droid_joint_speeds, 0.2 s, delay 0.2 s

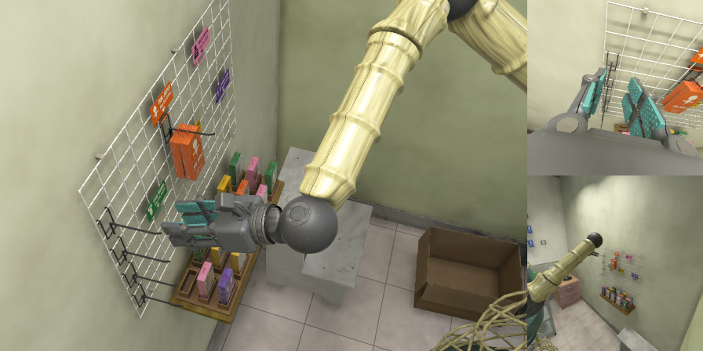R joints 126 14 59 96 53 71 -68, 917 45 592, 90 -19 -39, -25 -96 -11, 38. Torso joints 782. Base. Camera 740 496 1301, 5 -62 -78, -100 -8 0

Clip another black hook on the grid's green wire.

[-0.05, -0.03, -0.01, -0.10, -0.07, -0.02, -0.09, 0.66, -0.007, 0.000, 0.000, 0.00]
